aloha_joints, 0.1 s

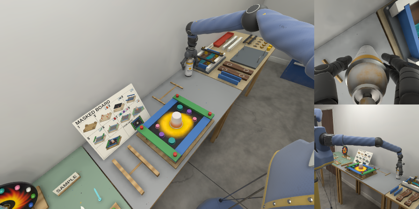R joints 92 54 -125 46 -64 22 -141, 811 -844 975, 2 -1 -100, -67 -74 0, 81, tips 0 -53 177, 15 51 178, -15 50 178. Torso joints 890. Base. Camera 375 257 1773, 41 -53 -74, -83 -55 -7
[1.597, 0.948, -2.176, 0.807, -1.113, 0.389, -2.454, 0.53, 0.000, -0.053, 0.177, 0.015, 0.051, 0.178, -0.015, 0.050, 0.178, 0.890, 0.000, 0.000, 0.000]

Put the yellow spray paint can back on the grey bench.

[1.595, 0.951, -2.174, 0.812, -1.108, 0.385, -2.450, 0.59, 0.000, -0.057, 0.177, 0.015, 0.055, 0.178, -0.015, 0.055, 0.178, 0.890, 0.000, 0.000, 0.000]
